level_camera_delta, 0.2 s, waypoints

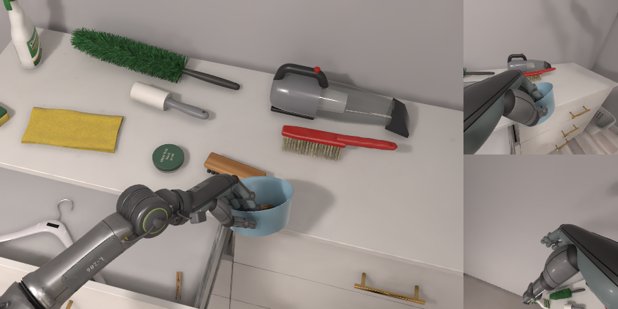R 371 329 697, -91 -4 41, 41 5 91, 114, tips 18 -13 147, 25 124 148, 5 125 149, -15 125 145, -33 123 122. L 66 919 549, 65 75 -14, -37 15 -92, 0, tips 20 -49 146, 23 -67 149, 5 -60 148, -15 -60 145, -33 -69 129. Camera 1062, 2 79 61, 100 -3 0

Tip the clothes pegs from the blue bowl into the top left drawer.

R500500500 L459505484476495501500t498473487i500520491m500508496r500500500l500500500
